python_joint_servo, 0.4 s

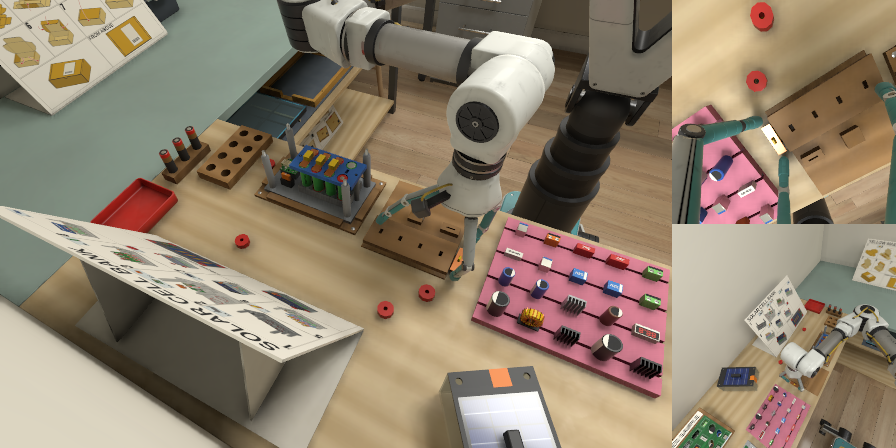R joints 84 54 -79 132 85 -96 -130, 479 -177 839, 0 0 -100, -89 -45 0, 124, tips 0 -39 199, 110 64 184, -34 19 199. Torso joints 263. Base. Camera 872 -144 1409, -52 -32 -79, -45 89 -7
arm.servo_j([1.463, 0.944, -1.379, 2.304, 1.479, -1.670, -2.261])
arm.gripper.move(0.124)
arm.move_thumb(0.000, -0.039, 0.199)
arm.move_index(0.110, 0.064, 0.184)
arm.move_middle(-0.034, 0.019, 0.199)
torso.move(0.263)
base.move(0.000, 0.000, 0.000)

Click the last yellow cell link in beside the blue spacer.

arm.servo_j([1.456, 0.944, -1.384, 2.305, 1.467, -1.663, -2.262])
arm.gripper.move(0.121)
arm.move_thumb(0.000, -0.035, 0.199)
arm.move_middle(-0.030, 0.017, 0.199)
